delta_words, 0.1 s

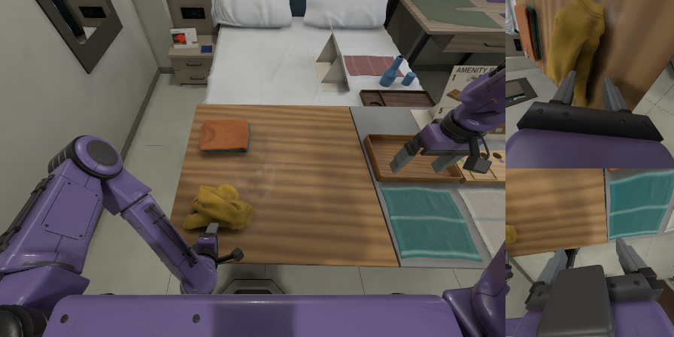R 401 439 290, 0 100 0, 100 0 0, 94. L -125 703 197, -1 71 71, 0 71 -71, 50. Base. Head 0 57. Camera 758, 0 84 54, 100 0 0

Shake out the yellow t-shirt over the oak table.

R right 0 L right 2 down 3 away 1 tipaway 0 B500500500 E500500
